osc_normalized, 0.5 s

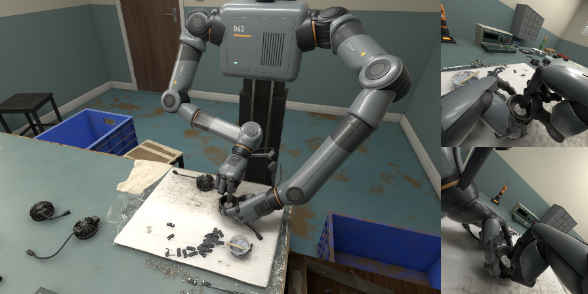R 459 -6 49, 33 -10 -94, 90 -28 34, 0, tips 23 44 80, 24 48 124, 6 44 75, -13 40 67. L 470 10 24, -40 -69 -60, -90 44 9, 39, tips 17 -10 124, 27 -86 125, 6 -45 63, -14 -43 56. Camera 1024 155 645, -78 -26 -56, -30 95 -1

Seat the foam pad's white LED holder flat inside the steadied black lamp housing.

[0.002, -0.005, -0.069, 0.000, 0.000, 0.000, 1.00, 0.000, 0.000, 0.000, -0.001, -0.008, -0.003, 0.000, 0.000, 0.000, 0.000, 0.000, 0.000, 0.000, 0.000, 0.000, 0.000, 0.000, 0.000, 0.49, 0.000, 0.000, 0.000, 0.000, 0.000, 0.000, 0.000, 0.000, 0.000, 0.000, 0.000, 0.000]
